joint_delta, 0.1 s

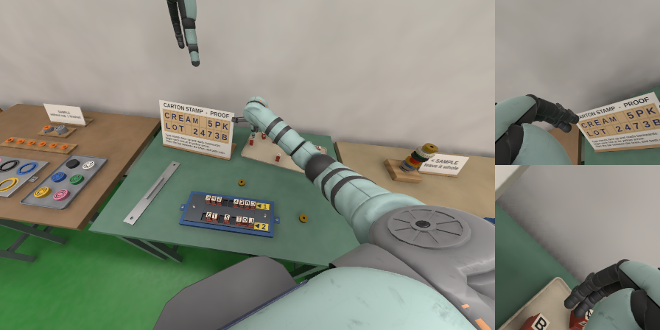R joints 50 30 -21 70 43 -99 85, 638 -306 76, 0 0 -100, 82 -58 0, 26, tips 13 20 105, 20 58 106, 6 59 106. L joints 143 31 -96 77 -101 93 -134, 462 -73 470, 0 0 -100, -100 0 0, 81, tips 13 10 103, 20 -89 104, 5 -89 105. Torso joints 297. Base. Head -23 47. Camera 104 -32 571, 58 -27 -77, -39 -92 3

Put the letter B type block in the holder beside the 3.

R503491488474483530496501t500499500i500501500 Li500500500m500500500 B500500500
